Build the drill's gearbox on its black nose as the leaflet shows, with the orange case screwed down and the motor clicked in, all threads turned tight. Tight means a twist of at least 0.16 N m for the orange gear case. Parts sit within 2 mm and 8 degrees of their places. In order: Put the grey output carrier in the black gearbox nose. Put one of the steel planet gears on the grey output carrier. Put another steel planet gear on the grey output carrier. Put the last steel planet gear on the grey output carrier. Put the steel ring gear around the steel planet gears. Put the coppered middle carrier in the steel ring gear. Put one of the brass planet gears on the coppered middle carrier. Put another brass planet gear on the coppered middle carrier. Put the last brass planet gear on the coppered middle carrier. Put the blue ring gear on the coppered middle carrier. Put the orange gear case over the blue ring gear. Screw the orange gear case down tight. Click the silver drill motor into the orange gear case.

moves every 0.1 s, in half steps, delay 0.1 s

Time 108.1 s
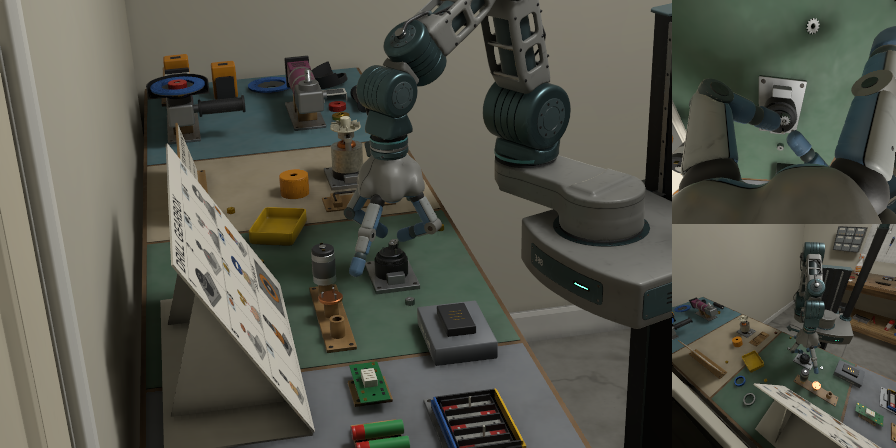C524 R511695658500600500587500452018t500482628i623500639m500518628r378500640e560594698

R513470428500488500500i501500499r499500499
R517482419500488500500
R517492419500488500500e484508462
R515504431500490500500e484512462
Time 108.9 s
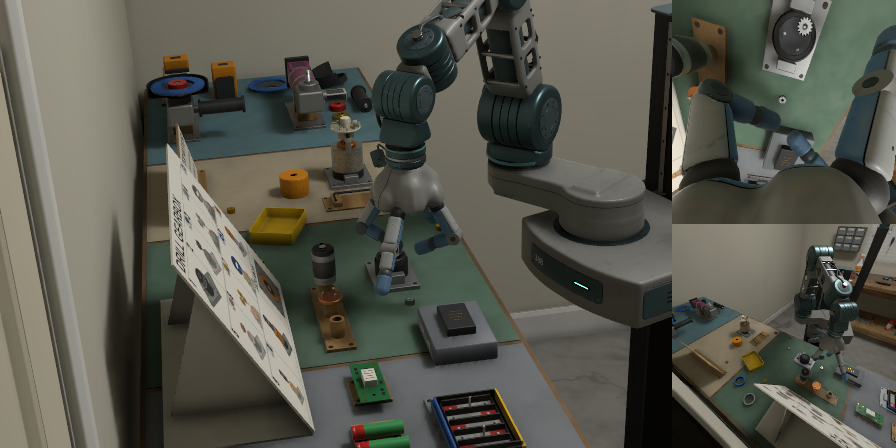C524 R516691632500600501593500464018t500482628i624500638m500518628r376500638e555596686

R499512502
hold
hold
hold
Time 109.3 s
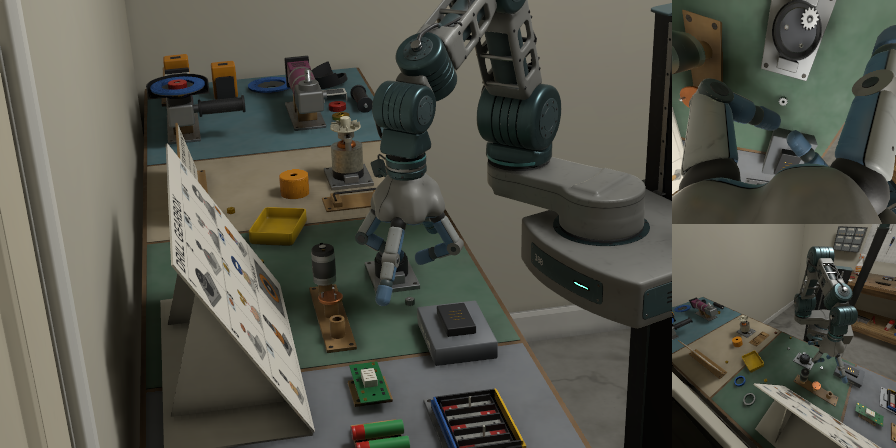C524 R516694632500600500593500464018t500482628i624500638m500518628r376500638e554597685

hold
R500522500
R497544501
R497558501
R498558499
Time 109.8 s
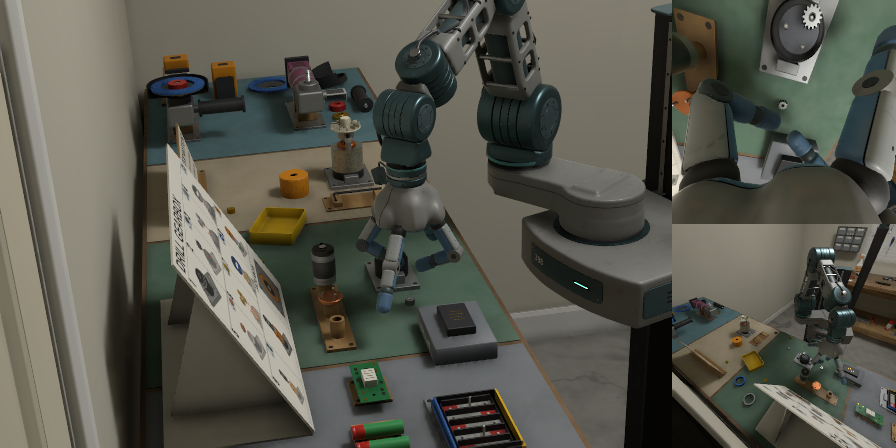C524 R516698632500600500593500464018t500482628i624500638m500518628r376500638e553598683

R500550500
R500538500
R500524500
R500512500
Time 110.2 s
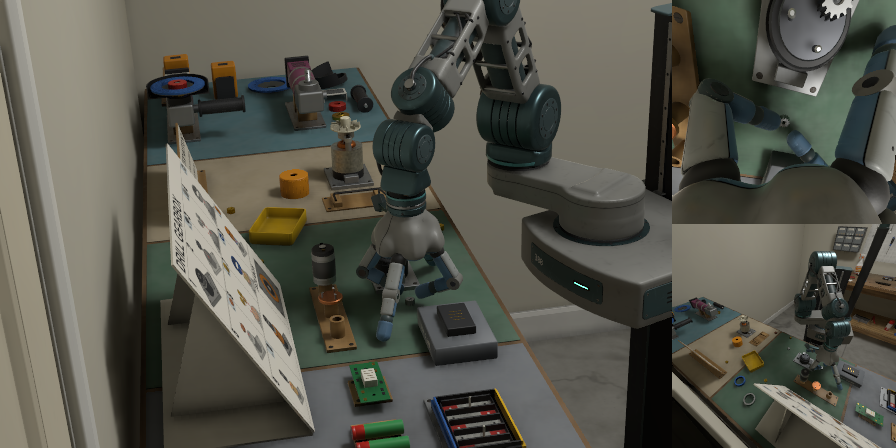C524 R516709632500600501593500464018t500482628i624500638m500518628r376500638e549600679

R500510500i501500499
R500512500i501500499
hold
hold
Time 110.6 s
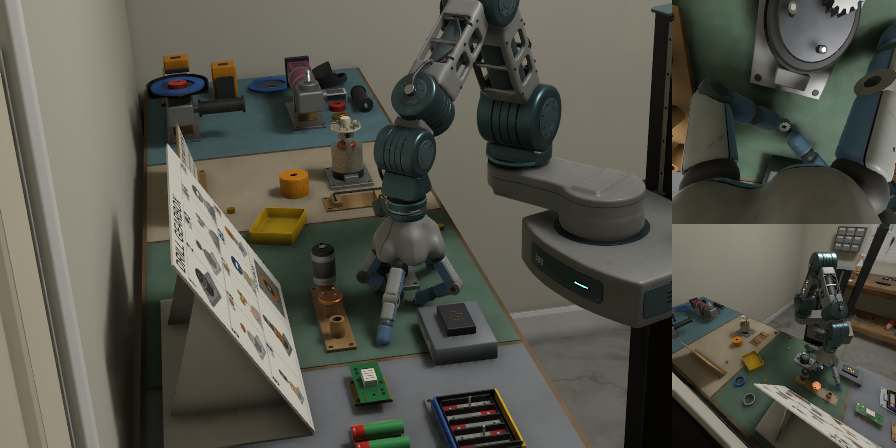C524 R516711632500600500593500464018t500482628i626500637m500518628r375500637e549601678

Rt500505500i498500502m500495500
hold
Rt500505500m500495500
Rt500505500m500495500
Rt500505500m500495500
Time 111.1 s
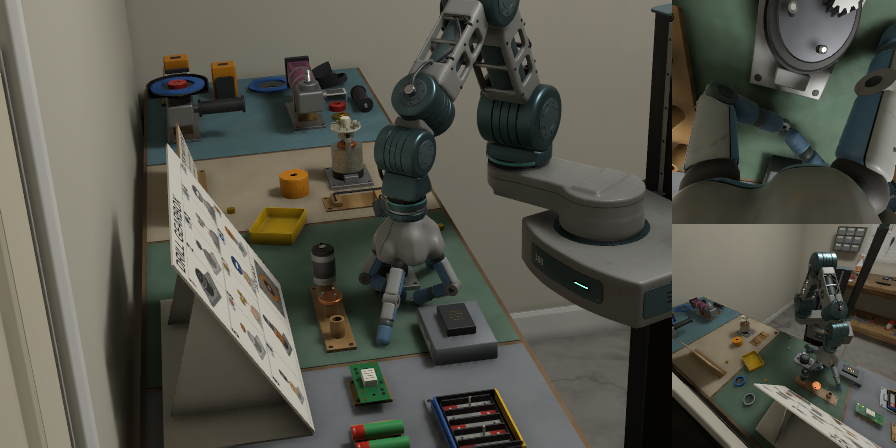C524 R516711632500600500593500464009t500486628i626500636m500514628r375500637e549601678

Rt500505500m500495500
Rt500501498m500499498r502500502
Rt500502497i495500505m500496496r506500506
Ri493500507
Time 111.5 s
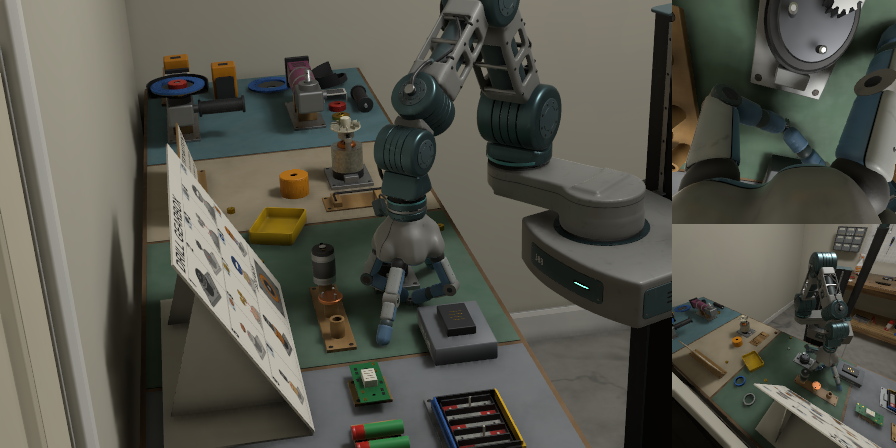C524 R516711632500600500593500464004t500489629i626500636m500512629r375500637e549601678

R500496500
R500480500500502500500r507500507
R499460502500512500500i493500506r507500506
R501444504500524500500i492500506r508500506
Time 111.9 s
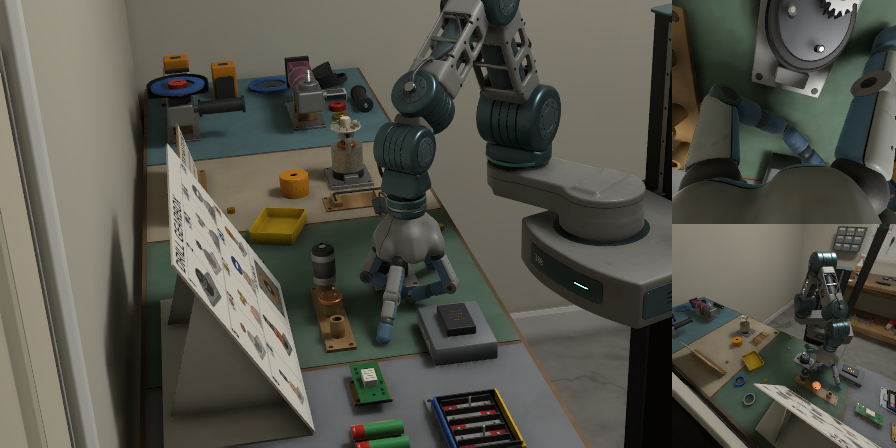C524 R516709632500600500593500464004t500489628i621500641m500512628r379500641e550600679

R498438506501532498500i493500505r507500505
R495440509501536498500i493500505r507500505
R494442517500538500500i493500505r507500505
R492444523500536500500i493500505r507500505
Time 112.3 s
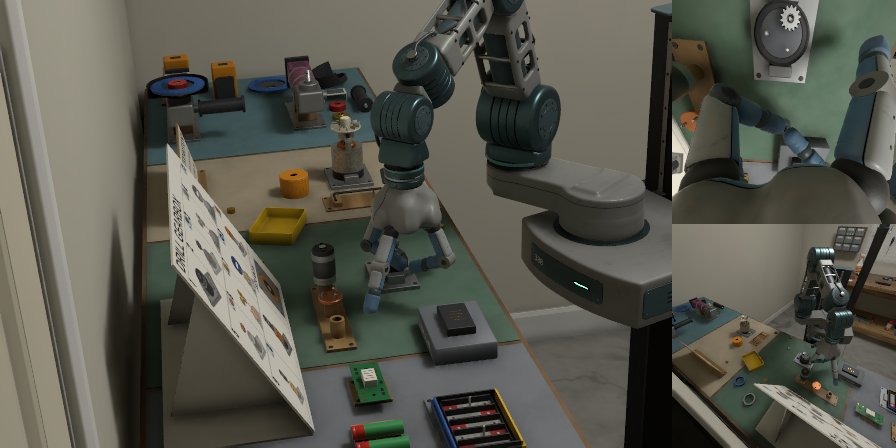C524 R515697634500600500583500445004t500489628i613500647m500512628r387500647e553597685

R490448528500536500500
R486454531501536498500
R484458537501536498500i499500500r500500499
R483460541500538500500
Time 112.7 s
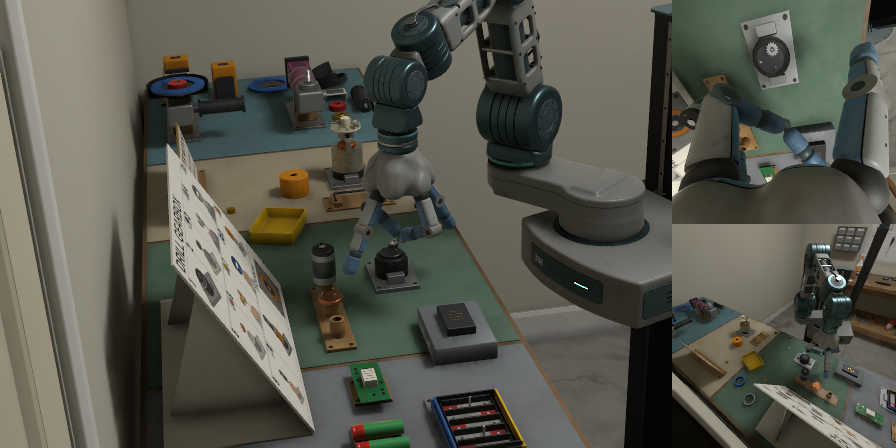C524 R514686638500600499568500426004t500489628i607500651m500512628r393500652e557595691

R482462543502538501500
R482466544502536501500i497500502r504500502
R482486544501536498500
R484510543500536500500
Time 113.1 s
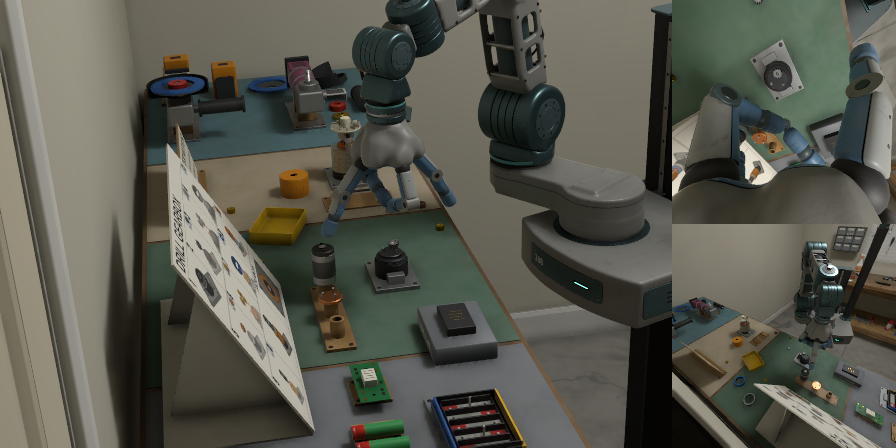C524 R509677648500600500542500409004t500489628i606500652m500512628r394500651e560594697

R489534530500534500500
R495548515500528500500
R499546504500516500500i501500499
R500534500500506500500
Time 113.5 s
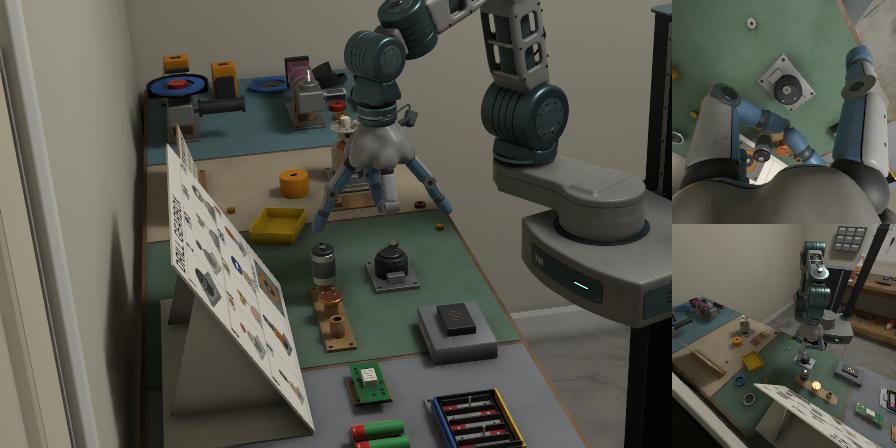C524 R507683655500600500518500402004t500489628i603500654m500512628r397500653e560594698

R500520500
R500510500i499500500
hold
hold
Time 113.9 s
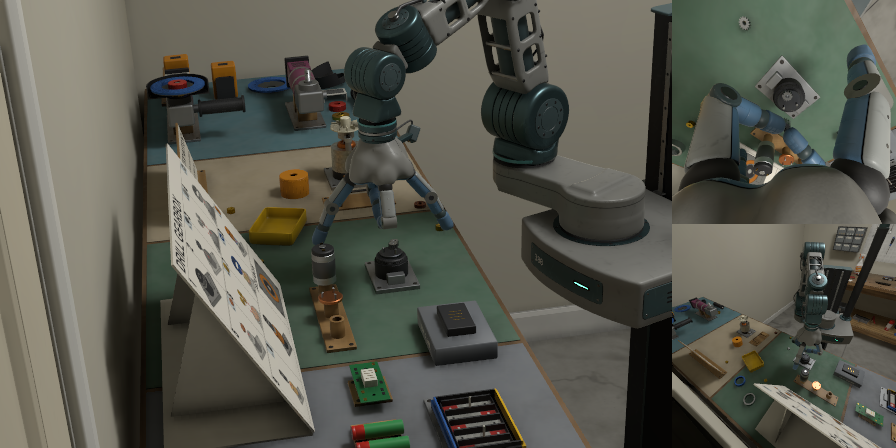C524 R507688655500600500515500401004t500489628i604500653m500512628r397500653e558594697

hold
R500518500e496508499
R499534502e491510495
R501536503e490506492
R500530500e488504491
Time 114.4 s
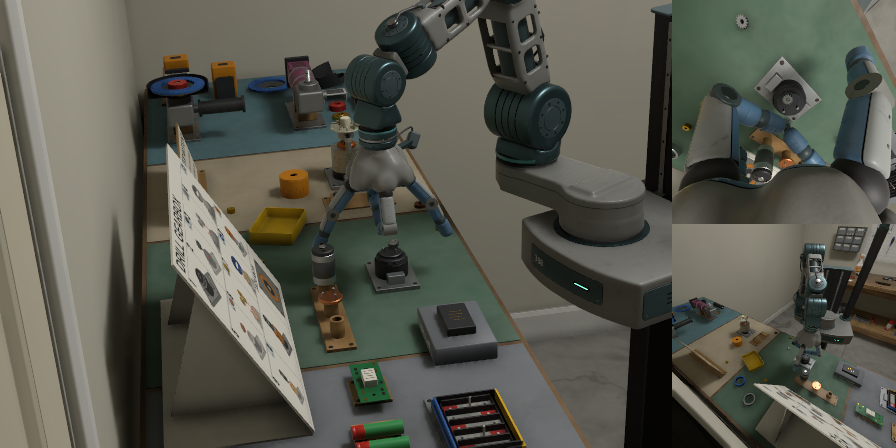C524 R507692655500600500515500401004t500489628i602500653m500512628r397500653e557596696

R500522500e492504493
R500516500e493504495
R500512500e495502496
R500510500e497502497
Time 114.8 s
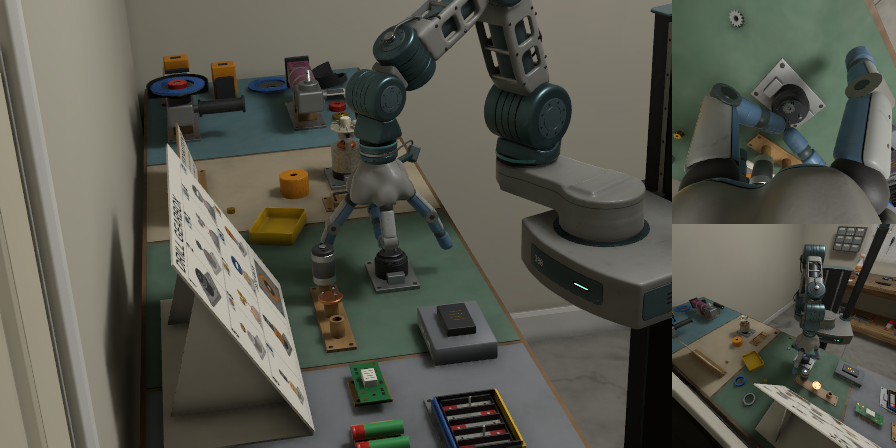C524 R507697655500600500515500401004t500489628i602500653m500512628r397500653e556596695

R500510500e498502499
R500508500e497502497
R500504500e498500499
R500502500e500500500
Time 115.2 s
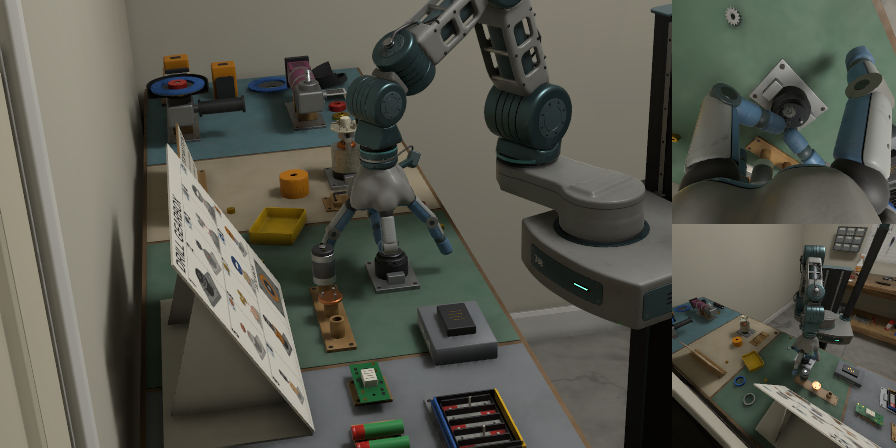C524 R507699655500600500515500401004t500489628i602500653m500512628r397500653e555597694

Re498500499
hold
Rt500501499m500497497
Rm500499499
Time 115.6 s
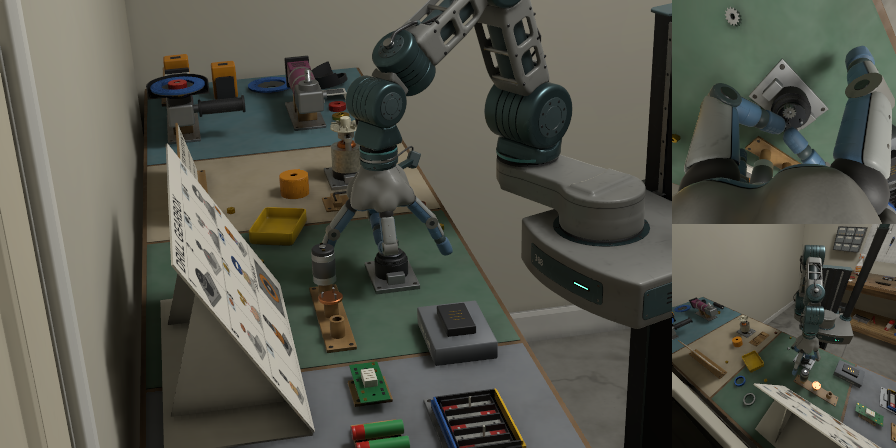C524 R507699655500600500515500401004t500489628i602500653m500512627r397500653e555597694

Rt500499500m500501500
Rt500497500m500504500
Rt500494500m500506500
Rt500494500i510500494r490500494
Ri516500490r484500490
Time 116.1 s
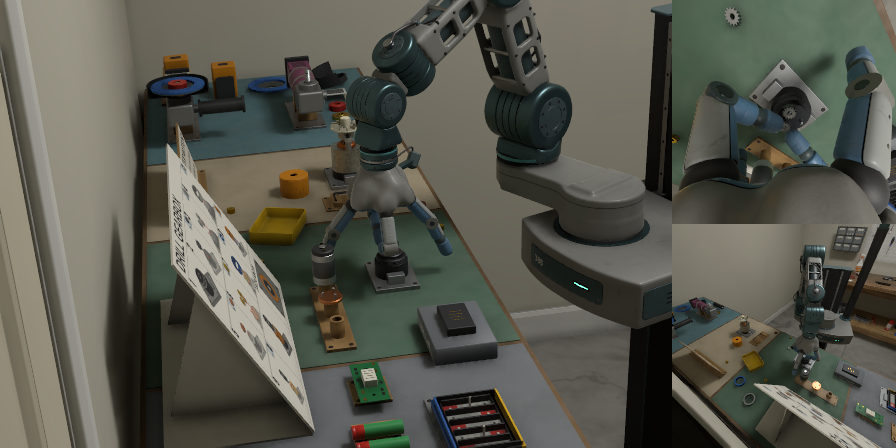C524 R507699655500600500515500401012t500485627i603500653m500516627r397500653e555597694

Ri517500489r483500489
R500496500i512500491r487500490
R500484500502502501500i508500493
R501468503502506501500r495500496
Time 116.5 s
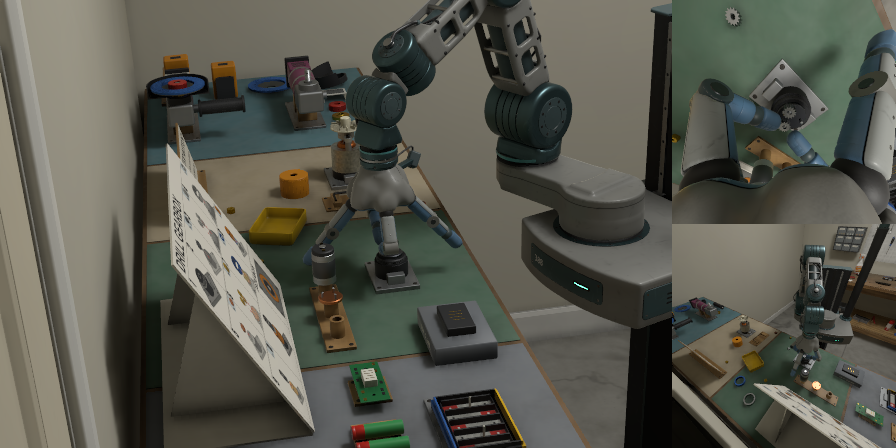C524 R507698655500600500515500401017t500482627i620500642m500518627r380500642e555597694

R502464511500518500500
R504468525500530500500
R507476534500536500500i501500499r499500499
R507482539500536500500
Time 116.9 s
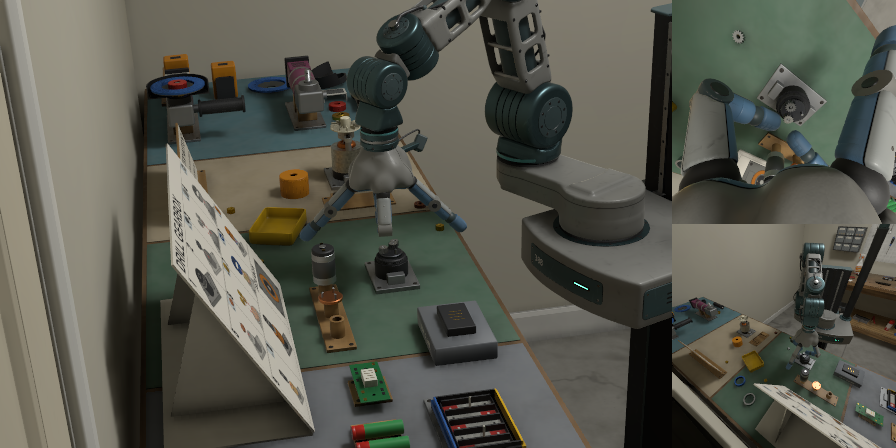C524 R507691659500600500499500400017t500482627i623500639m500518627r377500639e559595697

R508486543500536500500
R508490543501538498500
R508494543501538498500
R508494543500536500500
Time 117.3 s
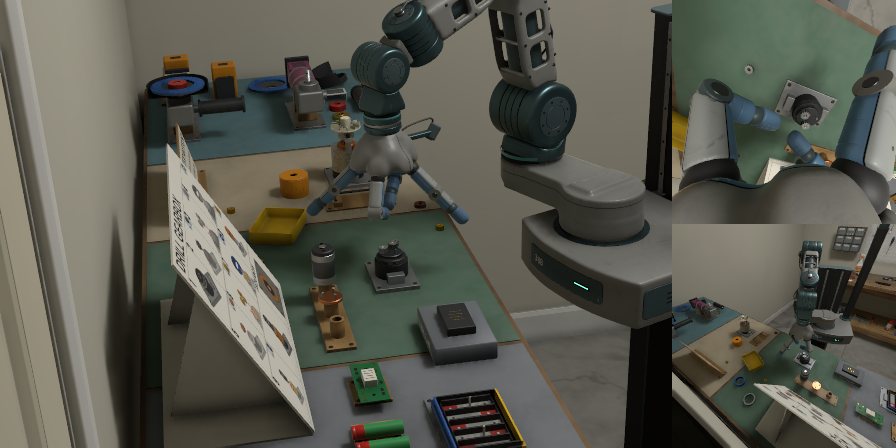C524 R509689668500600500472500404017t500482627i624500638m500518627r376500638e564594703

R508494543500536500500
R508496543500536500500
R508498543500536500500
R508502543500536500500
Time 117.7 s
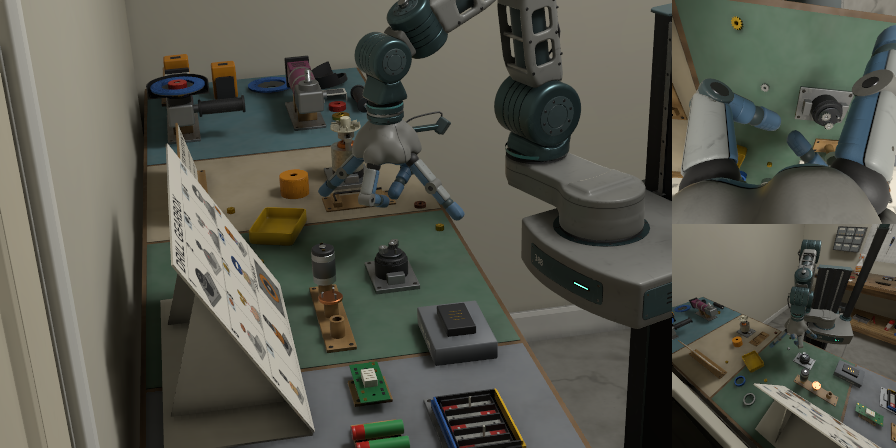C524 R510688677500600500447500415017t500482627i624500638m500518627r376500638e569593707

R506508541500534500500
R507518534501530498500
R503524520
R502526507500506500500
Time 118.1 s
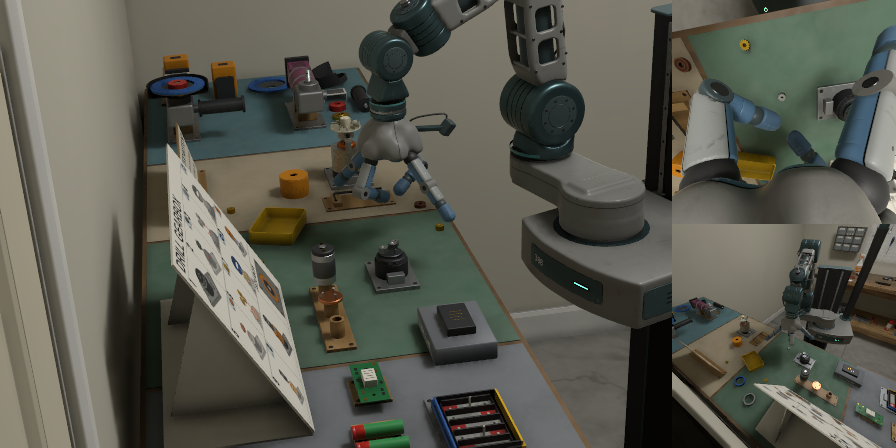C524 R512690685500600500429500430017t500482627i624500638m500518627r376500638e572593709

R500520500
R500510500
hold
hold
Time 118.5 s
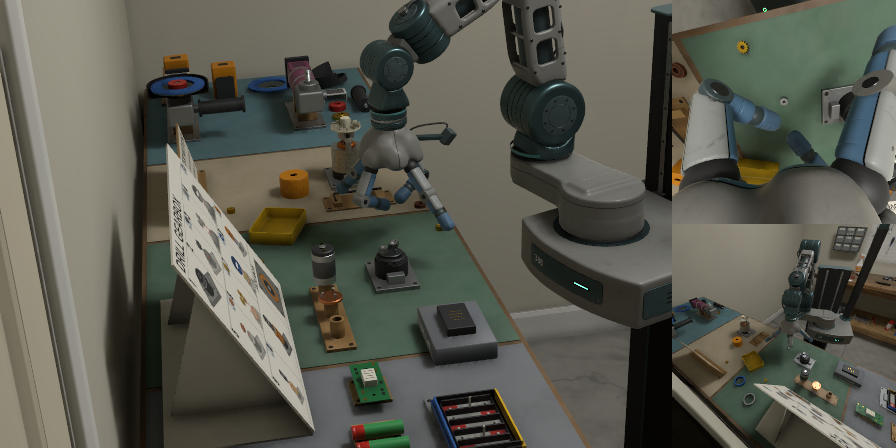C524 R512694685500600500428500431017t500482627i624500638m500518627r376500638e570593709

hold
R500522500
R500544500502498501500
R500558500
R501558498500500500500e469516491
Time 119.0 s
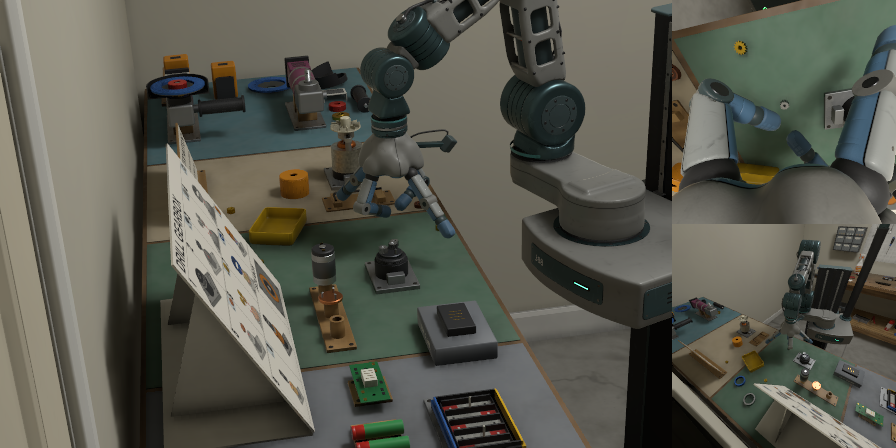C524 R512699685500600500428500430017t500482627i624500638m500518627r376500638e568594708

R500550500
R502536501
R498524499
R498514499
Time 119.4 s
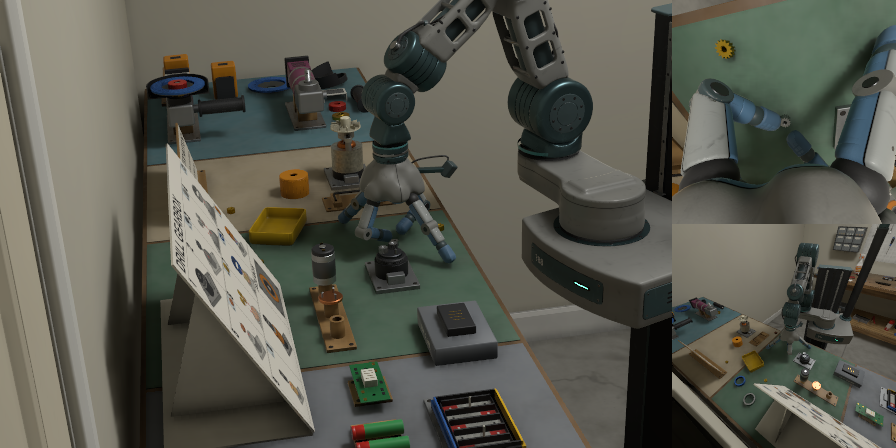C524 R512709685500600500428500430017t500482627i624500638m500518627r376500638e562596706

R500510500
R500512500
hold
Rr501500501
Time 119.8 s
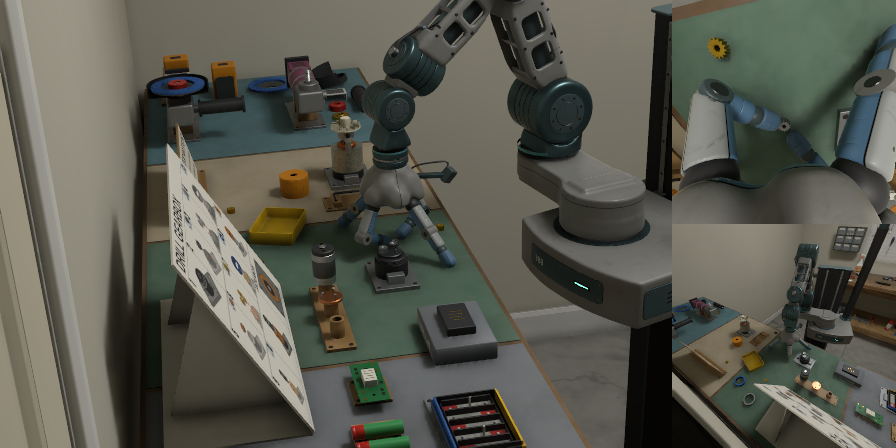C524 R512711685500600500428500430017t500482627i626500637m500518627r375500637e561597705

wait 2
Rt500505500m500495500
hold
Rt500505500m500495500
Rt500505500m500495500
Rt500505500m500495500
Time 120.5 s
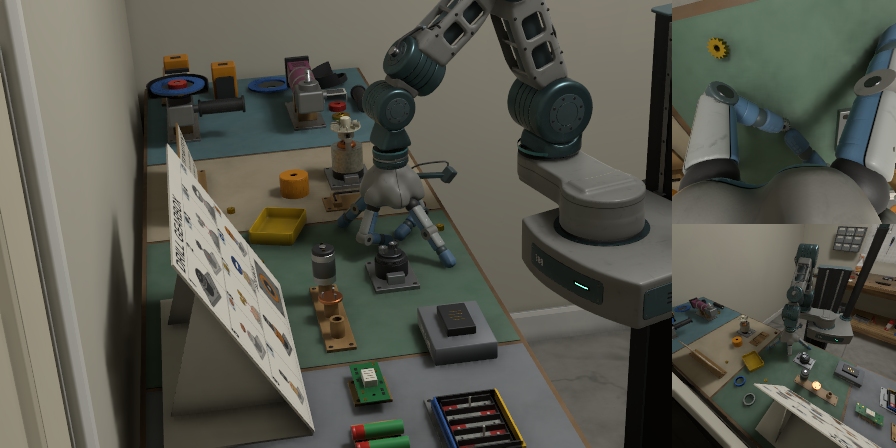C524 R512711685500600500428500430008t500486627i626500637m500514628r375500637e561597705

Rt500505500m500495500
Rt500501499m500499499
Rt500502497i496500503m500497496r503500503
R500504500i493500507m500496496r507500506
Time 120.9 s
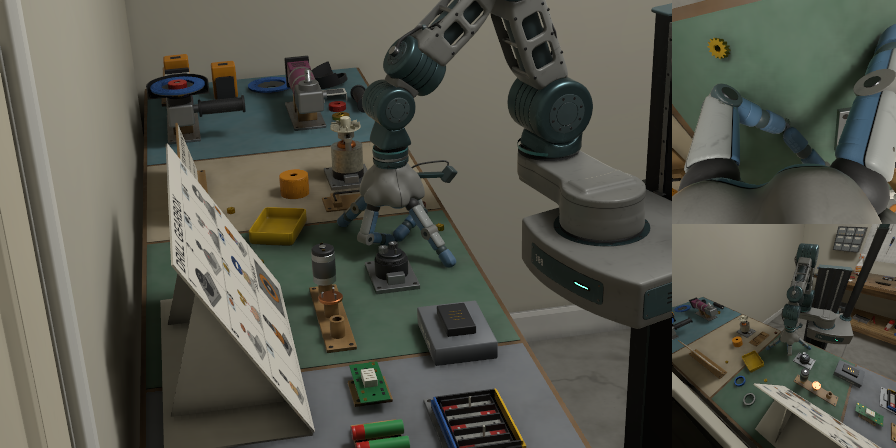C524 R512711685500600500428500430004t500489628i625500637m500512628r375500637e561597705

R500490500i494500506
R501468498i494500506
R500442494i493500506r507500506
R499426480i493500506r507500505
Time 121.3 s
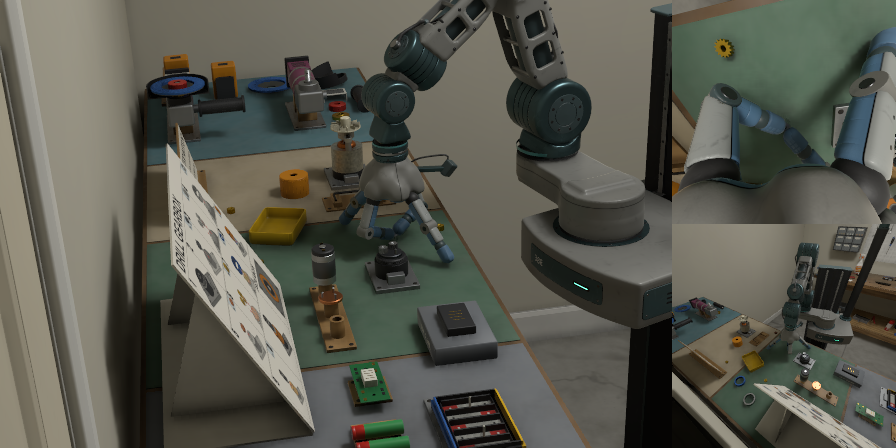C524 R512706685500600500428500430004t500489628i620500642m500512628r381500642e563596706

R500420460500498500500i493500505r507500505
R500426436i494500504r507500505
R500438419i496500503r507500505
R499454410501498498500i494500504r507500505
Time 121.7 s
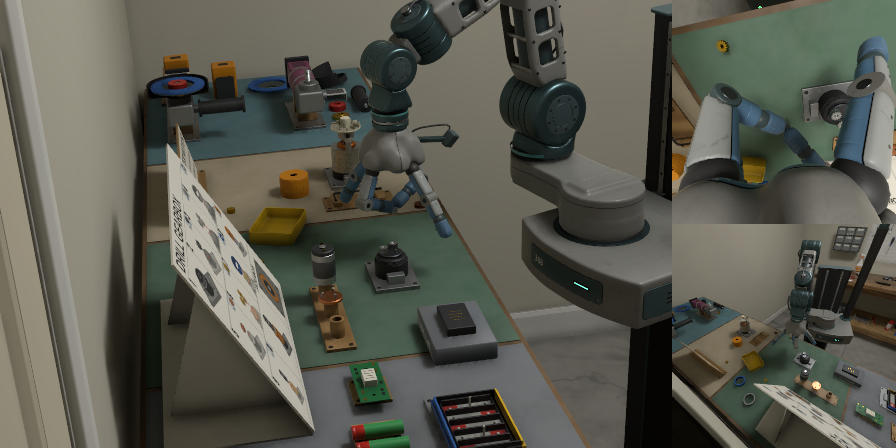C524 R512692677499600500429499430004t500489628i613500647m500512628r387500647e569594707

R497464409i494500504r507500504
R498480418500498500500i497500502
R499496432i498500501
R501512456i498500501r502500501
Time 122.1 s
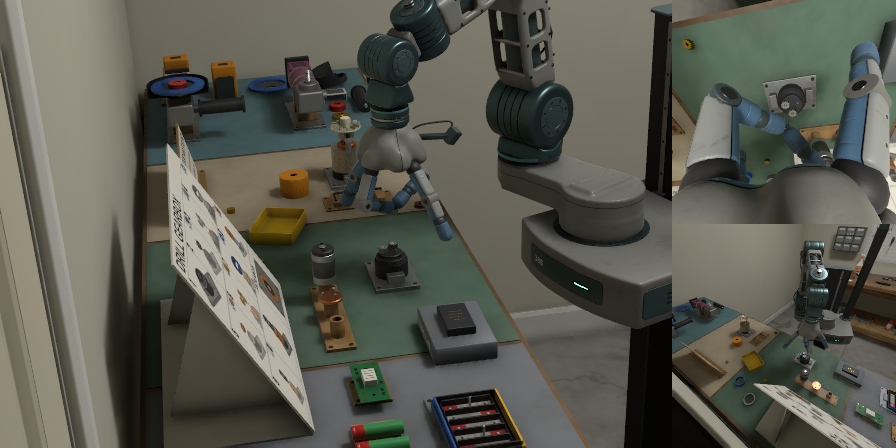C524 R512684657500600501430500429004t500489628i608500651m500512628r396500652e564594701

R501522481
R501522498
R500514500i498500501
R500506500
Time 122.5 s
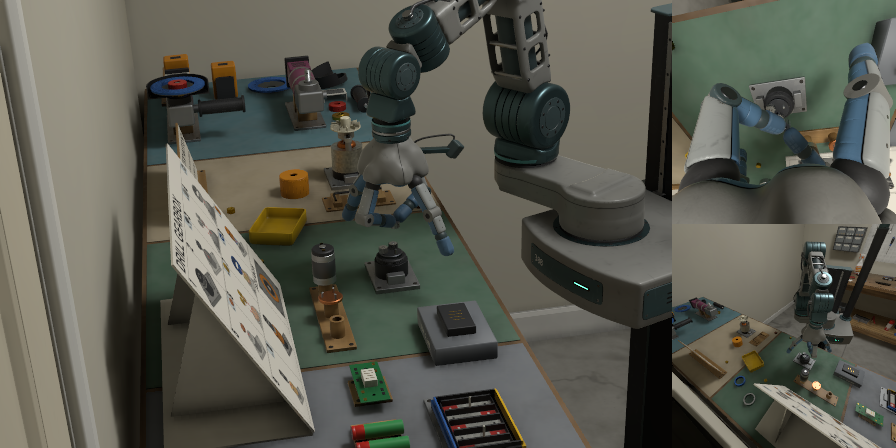C524 R512688653500600501430500429004t500489628i606500652m500512628r397500653e561594698

hold
Ri498500501
hold
hold
R499518502
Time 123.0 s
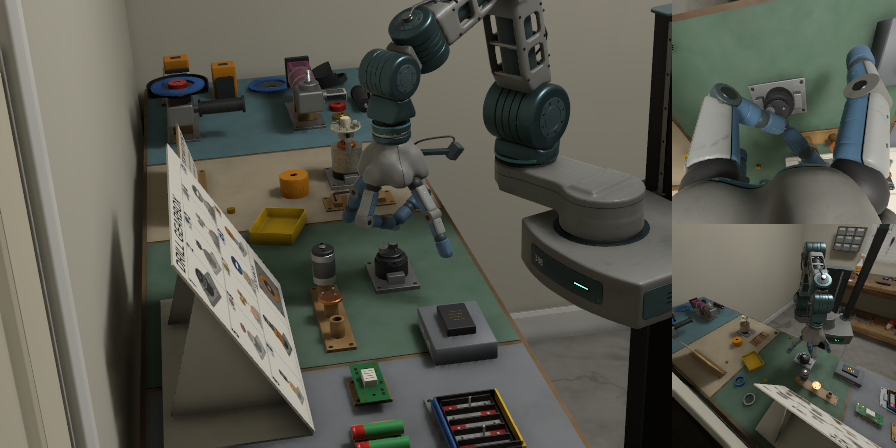C524 R512688653500600500430500429004t500489628i603500653m500512628r397500653e561594698

R501534503
R501538503
R500532500
R500522500
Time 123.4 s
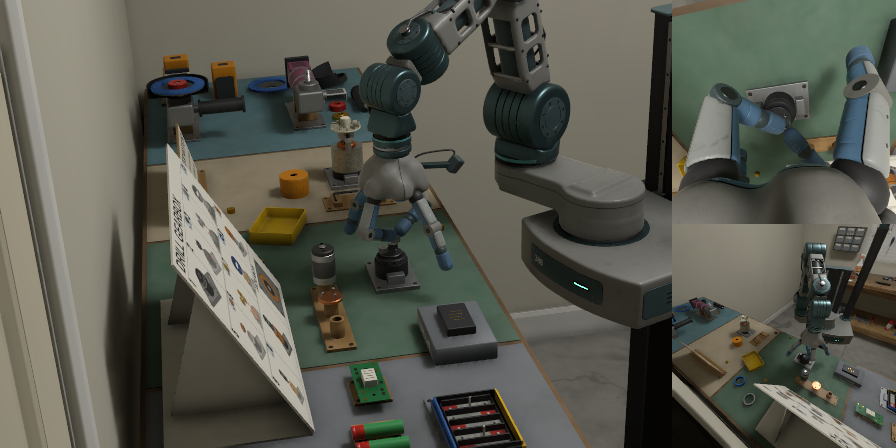C524 R512693653500600500430500429004t500489628i603500653m500512628r397500653e559595696

R500514500
R500512500
R500510500
R500510500
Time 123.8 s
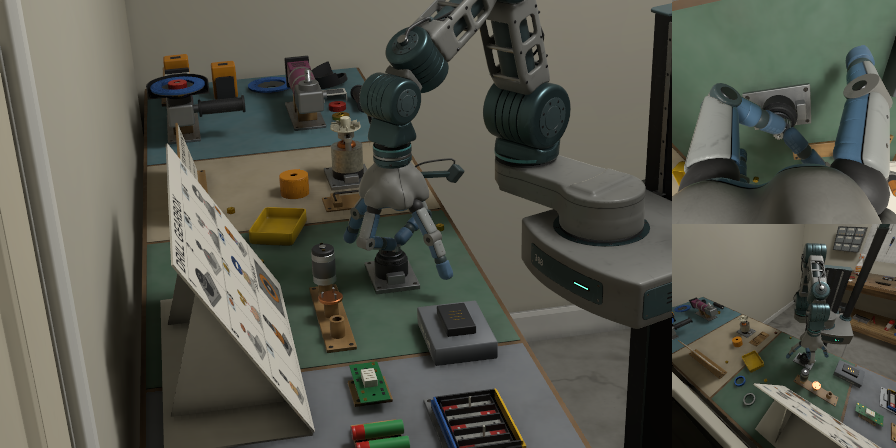C524 R512698653500600500430500429004t500489628i603500653m500512628r397500653e558595695

R500508500
R500506500
R500502500
hold
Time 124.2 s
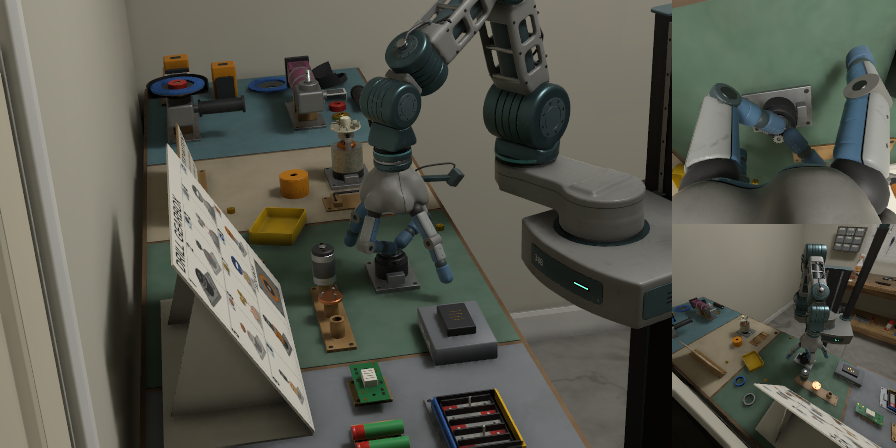C524 R512699653500600500430500429004t500489628i603500653m500512627r397500653e557596694

hold
Rt500501499m500498498
Rt500500501m500500501
Rt500498500m500502500
Rt500495500m500505500
Rt500492500i506500496m500507500r494500497
Rt500495500i513500491r487500492
Ri514500490m500503500r486500490
Ri514500490r487500491
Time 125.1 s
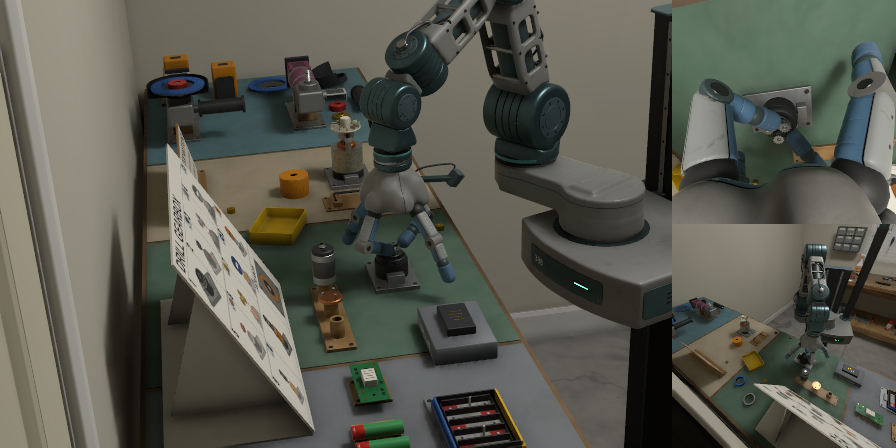C524 R512699653500600500430500429017t500482627i608500650m500518628r392500651e557596694

R500490500i510500492r490500492
R500474500i507500495r493500494
R500456500i504500497r496500496
R500442500
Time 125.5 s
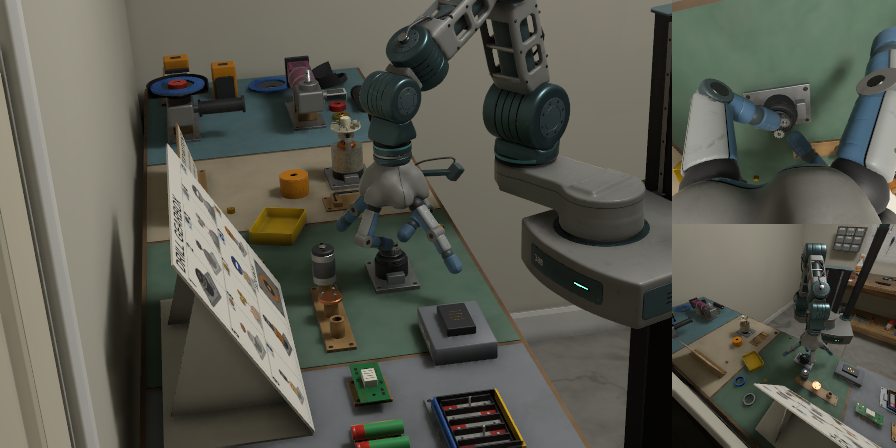C524 R512695653500600500430500429018t500482628i623500639m500519628r378500640e558595695

R500444500i501500499
R500456500r499500499
R500472500501500498500
R500486500
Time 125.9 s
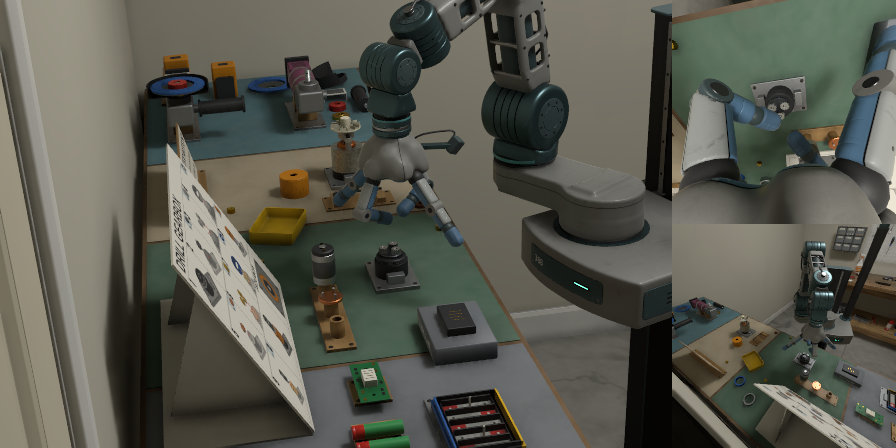C524 R512685653499600500430500429018t500482628i624500638m500519628r376500639e562594699

R500496500
R500498500
hold
hold
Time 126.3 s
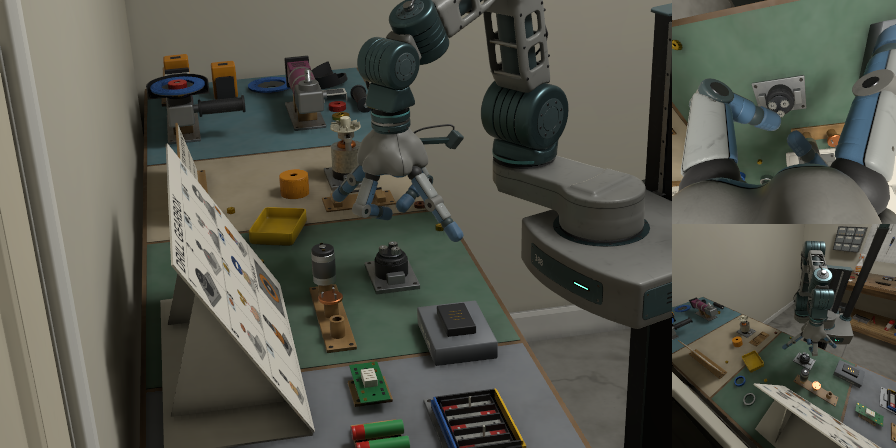C524 R512684653500600500430500429018t500482628i624500638m500519628r376500638e562594699

hold
Rt500497504i499500501m500502504r501500501
Rt500483520i492500507m500516520r508500507
Rt500460531i481500514m500544532r519500514
Rt500436525i474500517m500562527r526500517
Rt500444511i476500514m500557513r524500514
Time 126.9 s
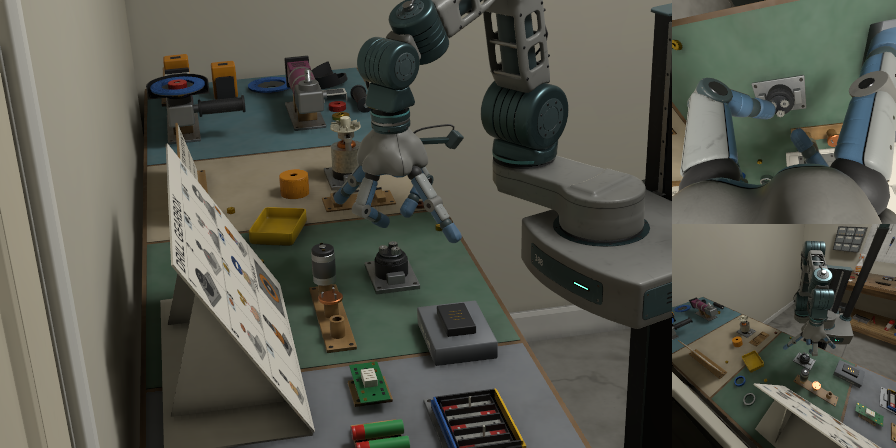C524 R512684653500600500430500429048t500465647i617500644m500532646r383500644e562594699

hold
Rt500485497m500520497r507500503
Ri497500501
Rr501500500
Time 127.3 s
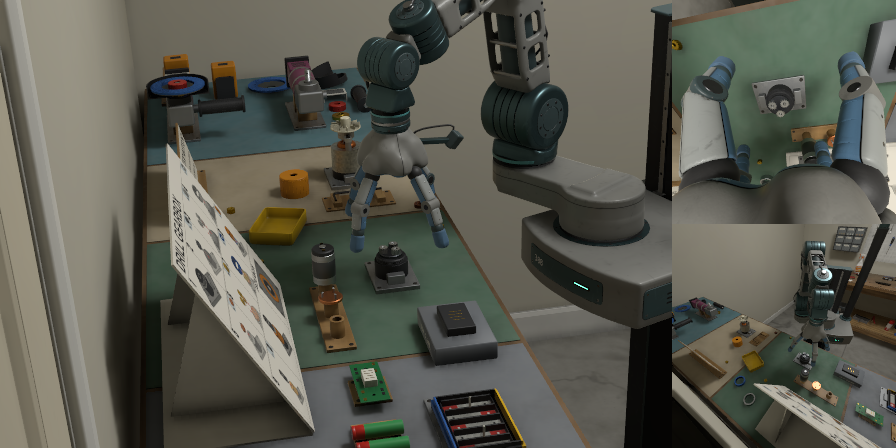C524 R512684653500600500430500429160t500410658i595500657m500588659r405500658e562594699

R497490503t500511500i488500500m500490499r512500500
R491472507500498500500i488500500r512500500
R477462523t500511499i489500499m500490499r511500499
R458464546500496500500t500510499i490500499m500490499r510500499
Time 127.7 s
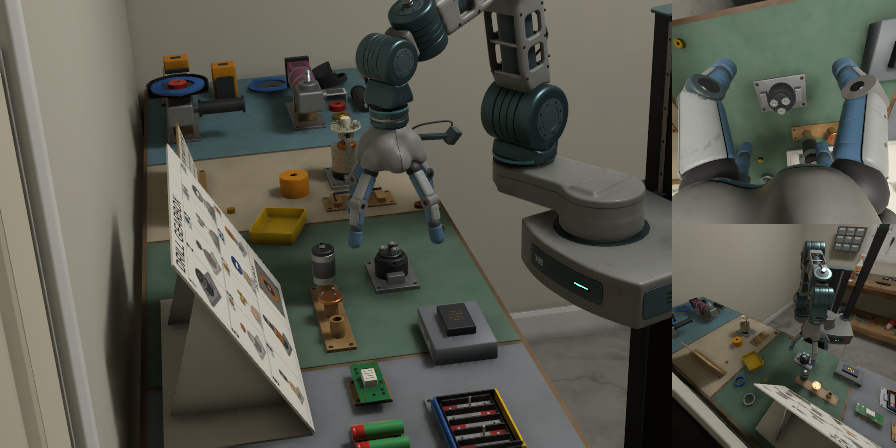C524 R511682654500600500430500429156t500413658i588500658m500588658r412500658e562594699

R440476565500496500500t500511500i490500500m500489500r511500500
R428488574500496500500t500513500i488500500m500488500r512500500
R423498576500496500500t500513500i488500500m500488500r512500500e466514507
R421506576502496501500t500512500i489500500m500488500r511500500
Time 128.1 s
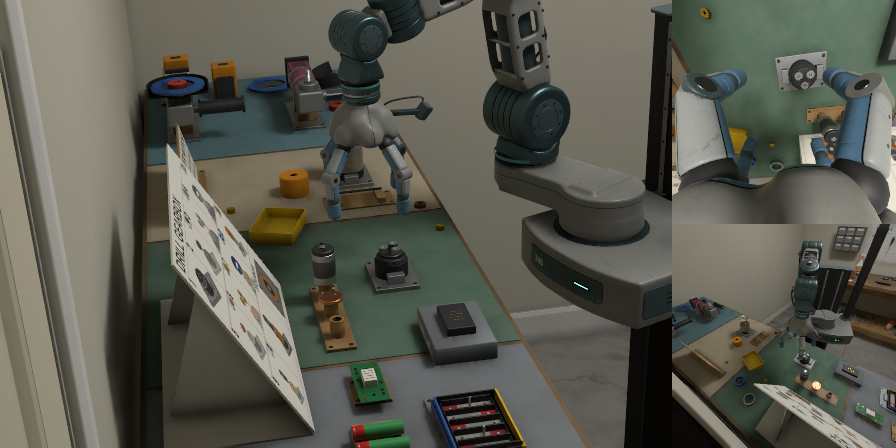C524 R501675664500600500432500427129t500427657i575500658m500575658r425500658e560594701

R415510569501496503500t500512500i489500500m500488500r512500500
R406510553501496503500t500512500i488500500m500488500r512500500
R398512535502496501500t500512500i489500500m500488500r512500500
R394512517500496500500t500512500i488500500m500488500r512500500
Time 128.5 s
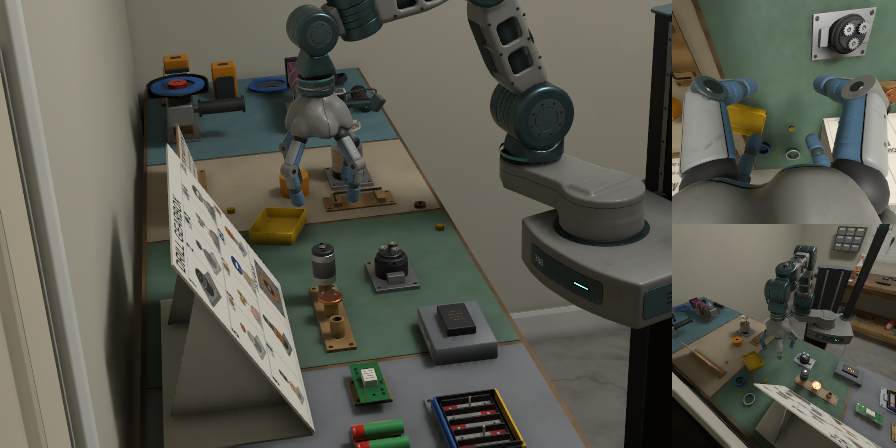C524 R481677681501600500435500424096t500444657i560500658m500560658r440500658e548598701

R391512496499494502500t500511500i488500500m500488500r512500500
R391512477501494503500t500505500i488500500m500489500r512500500
R395512462501496503500t500504500i495500500m500495500r505500500
R398514452501496503500i495500500m500495500r505500500e407562451
